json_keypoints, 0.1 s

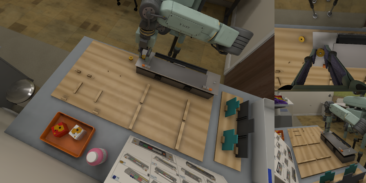R 474 -74 107, 0 -1 -100, 11 99 -1, 23. Base. Camera 920 -16 624, -42 -7 -90, -24 97 4
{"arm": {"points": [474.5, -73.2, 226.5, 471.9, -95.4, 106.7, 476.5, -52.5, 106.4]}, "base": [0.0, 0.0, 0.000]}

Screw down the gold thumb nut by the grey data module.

{"arm": {"points": [475.1, -72.5, 226.6, 464.2, -88.7, 106.7, 484.9, -57.4, 106.5]}, "base": [0.1, 0.1, 0.000]}
